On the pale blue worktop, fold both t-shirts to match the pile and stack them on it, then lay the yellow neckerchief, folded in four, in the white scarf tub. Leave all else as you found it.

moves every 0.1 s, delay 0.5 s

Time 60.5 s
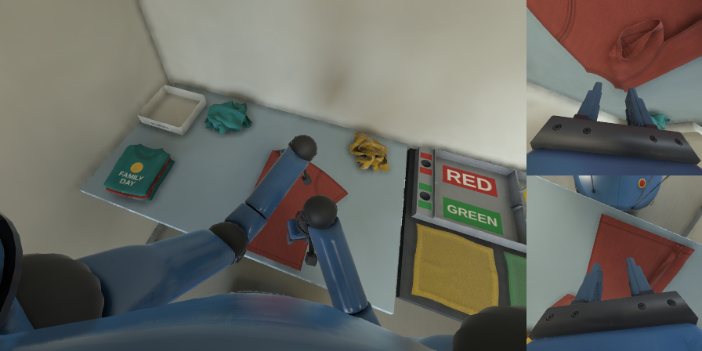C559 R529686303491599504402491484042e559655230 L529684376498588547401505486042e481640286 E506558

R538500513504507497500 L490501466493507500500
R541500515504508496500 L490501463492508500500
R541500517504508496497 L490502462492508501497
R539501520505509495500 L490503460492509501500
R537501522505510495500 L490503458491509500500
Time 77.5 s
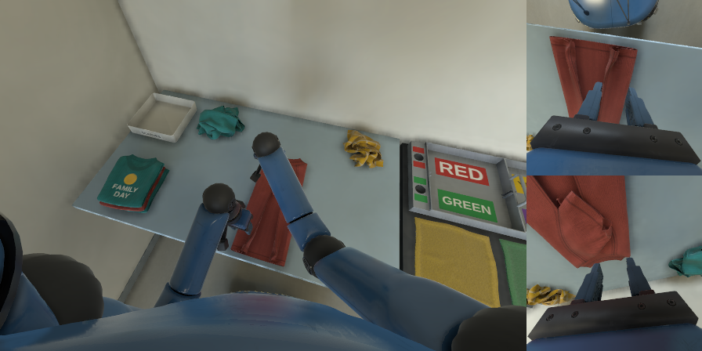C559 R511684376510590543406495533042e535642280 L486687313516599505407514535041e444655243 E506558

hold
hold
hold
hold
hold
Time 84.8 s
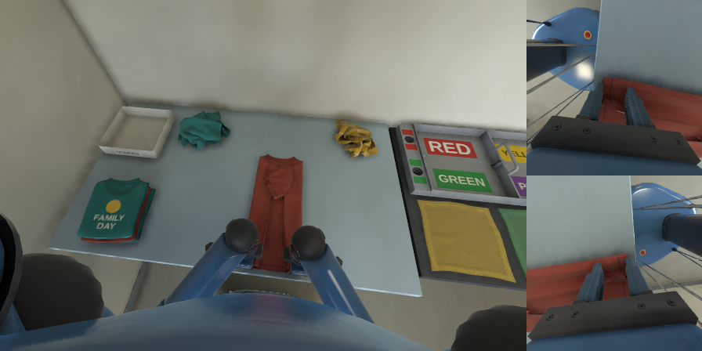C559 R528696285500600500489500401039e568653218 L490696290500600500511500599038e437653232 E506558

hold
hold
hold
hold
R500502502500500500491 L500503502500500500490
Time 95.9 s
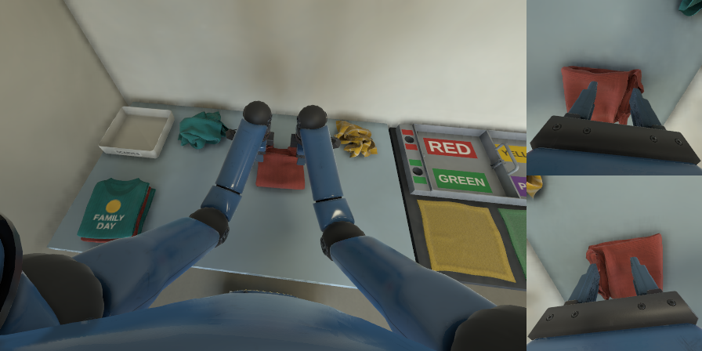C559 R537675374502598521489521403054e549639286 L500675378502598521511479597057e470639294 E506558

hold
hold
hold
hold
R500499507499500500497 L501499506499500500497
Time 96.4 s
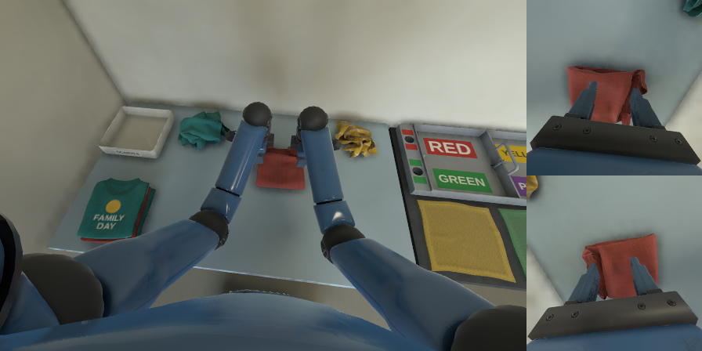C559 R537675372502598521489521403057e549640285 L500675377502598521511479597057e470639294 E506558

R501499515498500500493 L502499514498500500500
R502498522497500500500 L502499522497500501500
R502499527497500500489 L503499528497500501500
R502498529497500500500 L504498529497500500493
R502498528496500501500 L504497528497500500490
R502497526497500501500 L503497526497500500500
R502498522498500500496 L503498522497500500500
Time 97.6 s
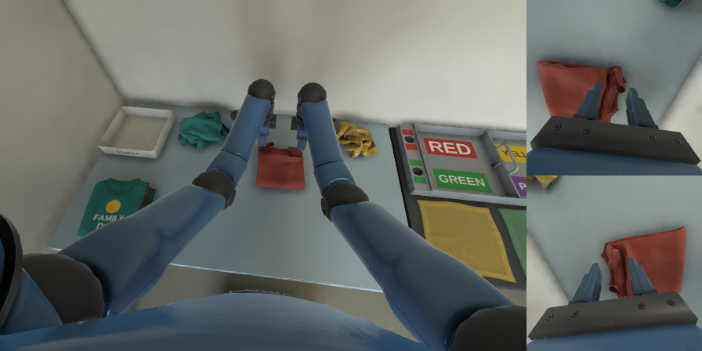C559 R538674392501599512489512401042e548619307 L503674396501599512511488599044e475618315 E506558

hold
hold
L500501500
R500505500e500504501 L500505500e500505500
R500512500e500512501 L500511500e500513500
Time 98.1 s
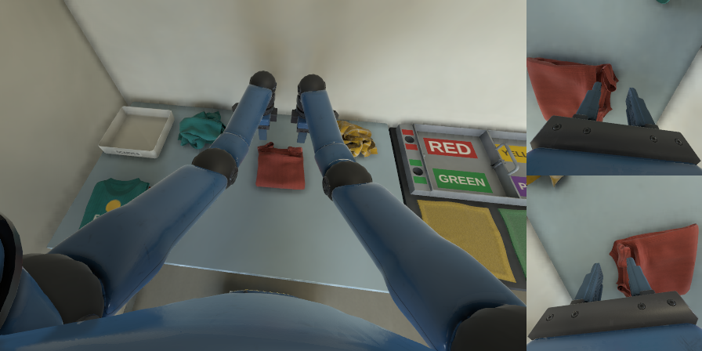C559 R538673396501599510489510401042e548614311 L503674400501599510511490599044e476613319 E506558

R500517500e500518500 L499517500e500519500
R500516500e500517500 L500516500e500518500
R500510500e500510500 L500510500e500511500
hold
hold
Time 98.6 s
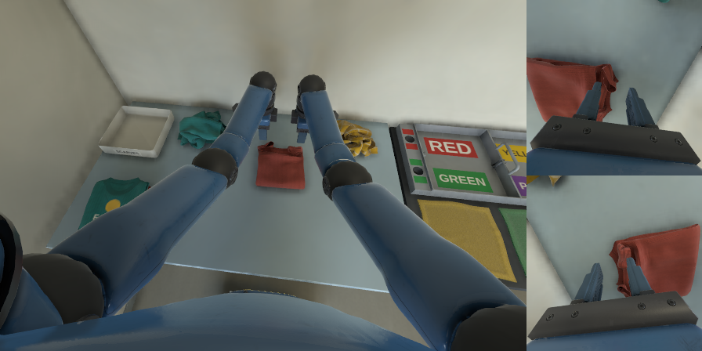C559 R538674396501599510489511401042e548614311 L504674400501599510511490599044e476613319 E506558

hold
hold
L500500500
R499500497499500500495 L500500497500500500493
R498500491 L501500491
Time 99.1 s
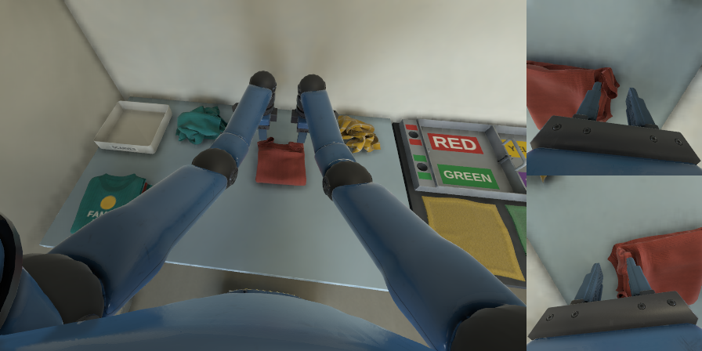C559 R538674396501599510489510401042e548614311 L503674400501599510511490599044e476613319 E506558

R497501485499500500483 L501502484499500501482
R496504479 L501504479498500501500
R495508478498500500489 L501508478498500500474
R496513480497501501500 L500513480498500500500
R497517485 L499517484498500500500
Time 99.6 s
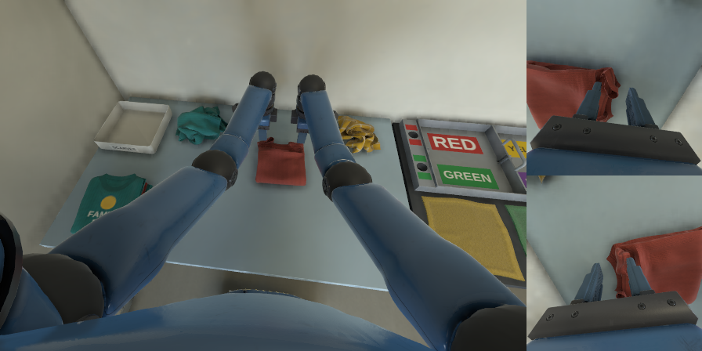C559 R538674394501600510489510401037e548616309 L504674398501599510511490599044e476616317 E506558

R499521490498500500500 L499521489498500500500
R500521494 L499521494
R500519497499500500500 L499520497499500500500
R500516498 L500516499499500500497
R500511500500500500497 L500511500
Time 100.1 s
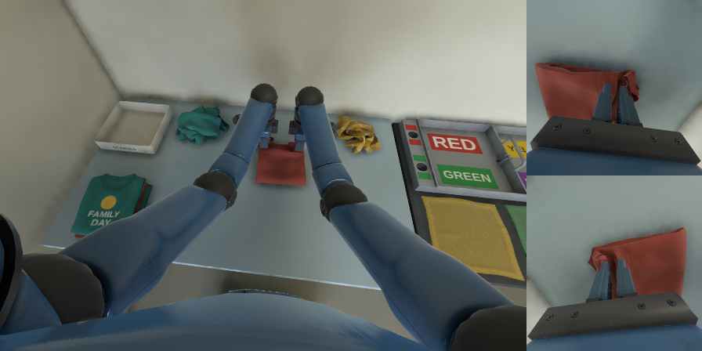C559 R536678385500600507488507401014e547624303 L504678389501600507511493599014e475624311 E506558

R500507500 L500506500
hold
hold
hold
hold
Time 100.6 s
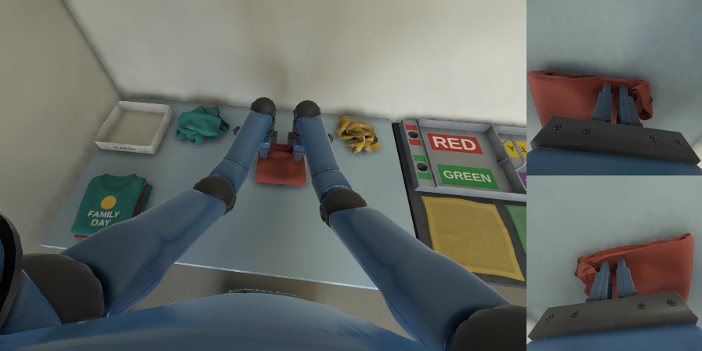C559 R536689383501600505489505401014e547626301 L504689386501600505511495599012e474626309 E506558

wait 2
R500501503500500500511 L500502503500500500511
R501501506500500500520 L500502506500500500520
R501501507 L500502507
R501501507500500500528 L500502506500500501530
R501501506 L500501506
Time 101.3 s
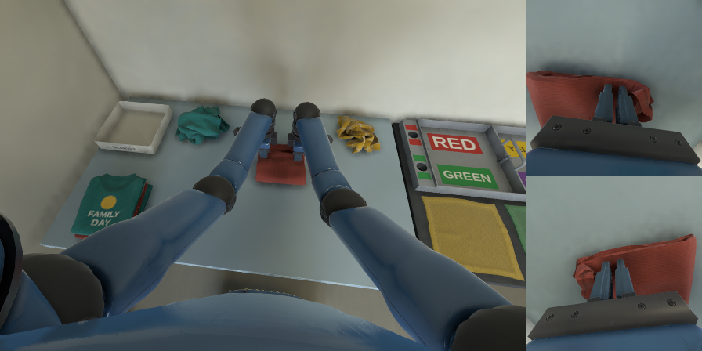C559 R536689383501600505489505401011e547626301 L504689387501600505511495599012e474626309 E506558

R501501505500500500511 L501501505500500500524
R501500505 L500501505
R500501504500500500510 L500502504500500500510
R500501505 L500501505
R500501506500500500510 L500501505500500500510
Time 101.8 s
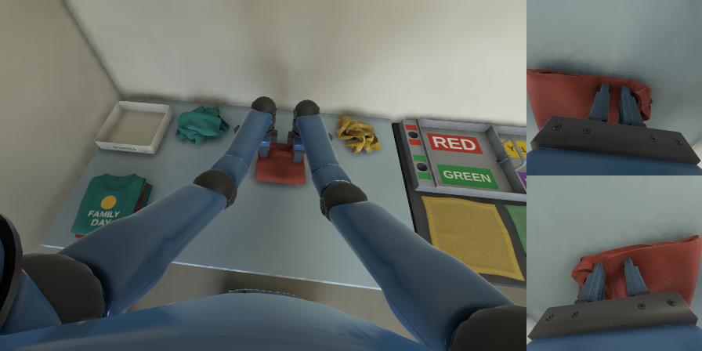C559 R536689385501600505488505401041e547623304 L504689389500600505511495599027e475623312 E506558

R501500506 L500501506
R501501505500500500510 L501501506500500500510
R500500506 L501501505
R500500505 L500501504
R500500503501500500497 L500501503
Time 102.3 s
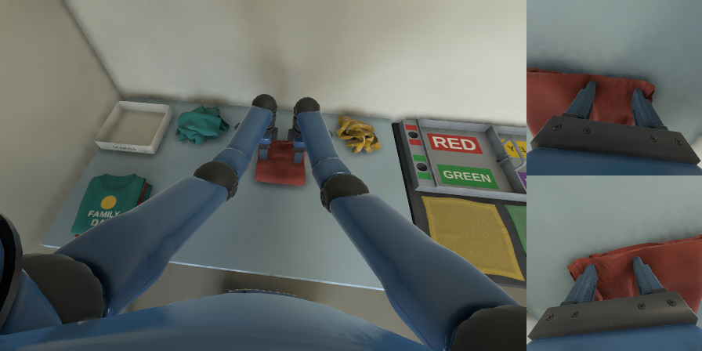C559 R536689388501600505488505401062e547619307 L504689392500600505511495599061e476619315 E506558

R500501501501500500490
R500501501501500500490
R500501501500500500505 L500501501
hold
hold
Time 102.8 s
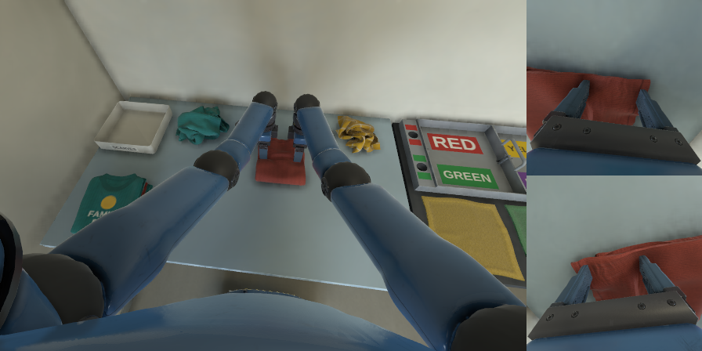C559 R537689391500600504488504401081e547614311 L504689394501600505511495599081e477613319 E506558

hold
hold
hold
hold
R499501501501497500500 L498501498501497500500
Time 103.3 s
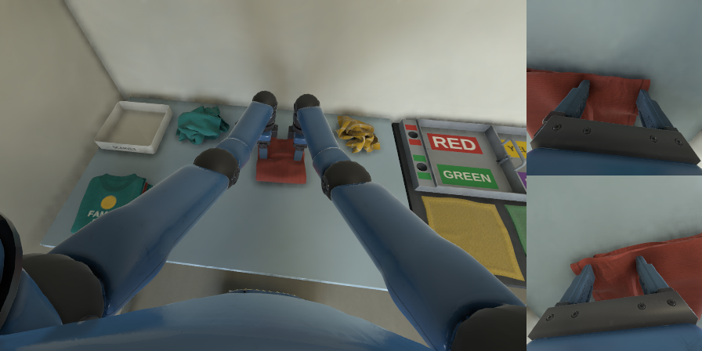C559 R537689391500600504488504401079e547614311 L504689395501600505511495599081e477613319 E506558

R497501502501493501500 L496501495501494499500
R495500501500492501500 L495501492500492499500
R494500499500491501500 L493501489500491499500
R492500497501490502500 L492502486500490499500
R490500496501490502500 L491501483500490498500
R489501494500489502500 L490501480501489498500
R488500493500488502500 L490501478501488499500
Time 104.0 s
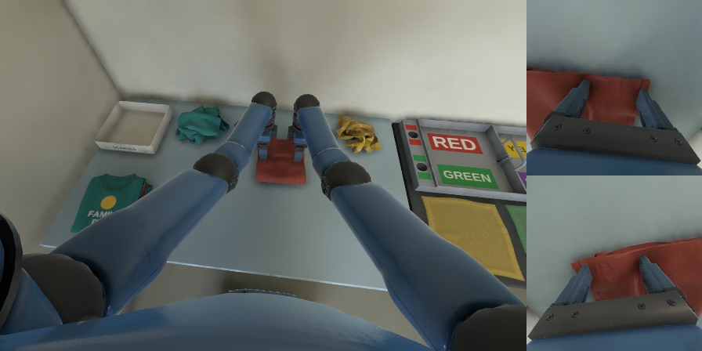C559 R536689391499600505495505400081e547613311 L503689393501600505505495600080e475618316 E506558

R487500491500488502500 L489501477500488498500
R486501490499488502500 L488501475500487498500
R484500489499487502500 L488501473500486498500
R483500487500486502500 L488501472500486498500
R483500486500486502500 L488501470501486498500
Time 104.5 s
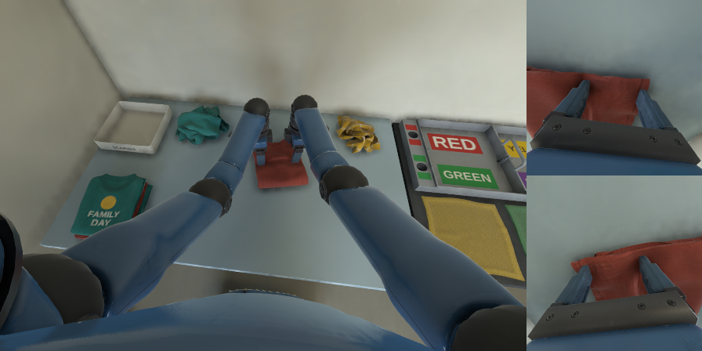C559 R531689389495600504514505401081e546617308 L499689385503600506486494599080e470632304 E506558

R484500486499487502500 L490501471501487499500
R489500491499492502500 L494500482500492499500
L498501494500497500500
hold
R501501501500500500500 L500501499
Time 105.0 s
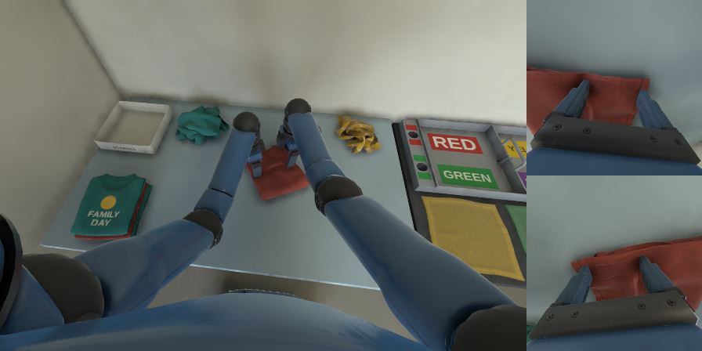C559 R523689384491600502536505407081e544621305 L493689372505600508464495593080e465641292 E506558

hold
hold
R492500493500494501500 L495501487500494499500
R484501486499487502500 L491501474501487498500
R480501482499485502500 L490500468502485498500
